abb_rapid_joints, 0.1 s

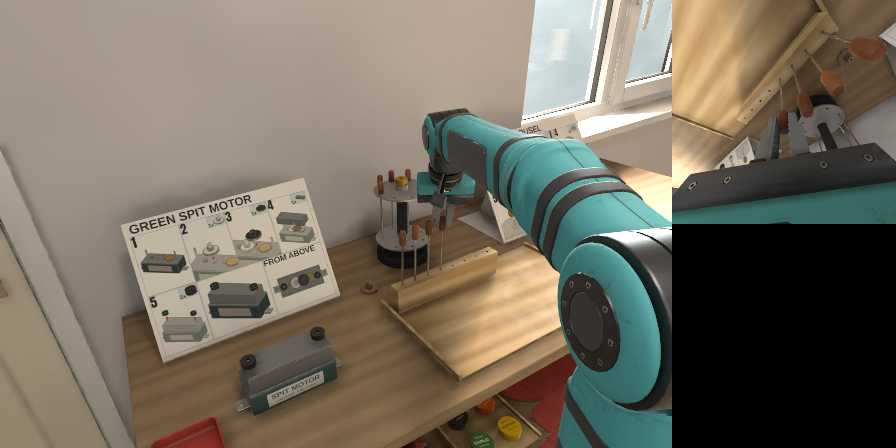R joints 17 -7 104 -3 66 12, 625 -183 197, 26 -13 -96, 47 88 0, 14. Base. Camera -115 295 651, 85 -27 -46, -34 -94 -8
MoveAbsJ [16.9,-6.5,103.6,-3.2,66.4,11.9], vmax, fine, tool0;
g_MoveTo 13.7;
Set_base [0.0,0.0,0.0];

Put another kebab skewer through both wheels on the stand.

MoveAbsJ [16.9,-6.5,103.1,-3.1,66.9,11.8], vmax, fine, tool0;
g_MoveTo 0.0;
Set_base [0.0,0.1,0.0];
